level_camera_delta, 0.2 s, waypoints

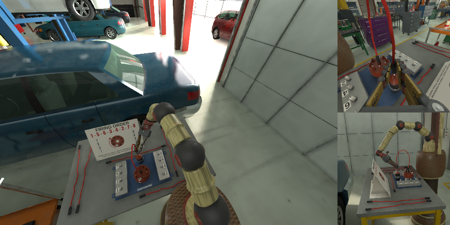R -240 839 405, -33 45 -83, -93 1 38, 17. Base. Camera 1013, 0 72 70, 100 0 0

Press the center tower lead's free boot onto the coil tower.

R499513497500500500483 B500500500
